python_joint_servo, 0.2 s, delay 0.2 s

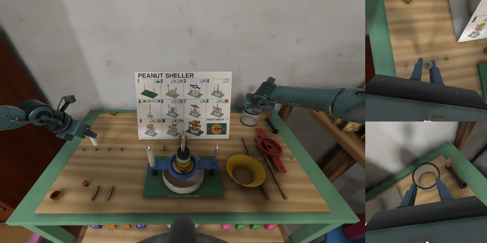R joints 91 32 -117 58 -116 44 68, 718 -334 124, 62 -24 -74, -35 -94 0, 48. L joints 102 64 -124 92 -90 37 7, 555 361 113, 47 -18 -86, -36 -93 -1, 18. Torso joints 372. Base. Head 0 40. Camera 114 0 550, 77 0 -64, 0 -100 0
right.servo_j([1.594, 0.558, -2.044, 1.019, -2.032, 0.766, 1.194])
right.gripper.move(0.048)
left.servo_j([1.785, 1.120, -2.163, 1.614, -1.563, 0.643, 0.126])
left.gripper.move(0.018)
torso.move(0.372)
base.move(0.000, 0.000, 0.000)
head.move(0.001, 0.698)

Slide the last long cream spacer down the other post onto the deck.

right.servo_j([1.595, 0.558, -2.044, 1.020, -2.031, 0.766, 1.193])
left.servo_j([1.862, 1.023, -2.134, 1.821, -1.773, 0.755, 0.525])
left.gripper.move(0.014)
torso.move(0.371)
head.move(0.002, 0.699)
